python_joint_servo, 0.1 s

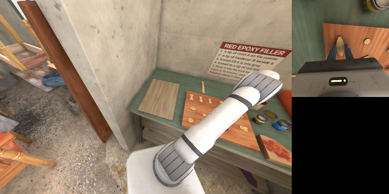R joints 69 51 65 0 65 -134, 310 -636 43, 0 0 -100, -91 41 0, 26. Torso joints 415. Base. Camera 2 134 627, 67 -14 -73, -21 -98 0
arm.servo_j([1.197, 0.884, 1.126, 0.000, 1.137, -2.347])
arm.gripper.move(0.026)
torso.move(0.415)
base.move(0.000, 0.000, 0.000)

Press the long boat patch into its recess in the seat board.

arm.servo_j([1.197, 0.888, 1.130, 0.001, 1.128, -2.347])
arm.gripper.move(0.016)
